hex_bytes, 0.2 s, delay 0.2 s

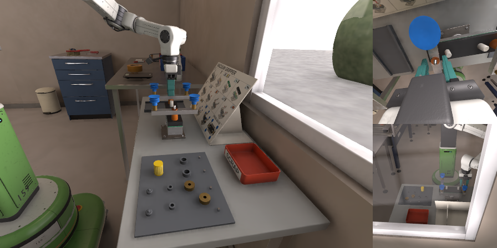R -63 233 776, 0 100 0, 16 0 -99, 37. Base. Camera 395, 2 45 89, 100 -3 0

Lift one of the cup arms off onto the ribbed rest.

803806809800800800FFF800800800
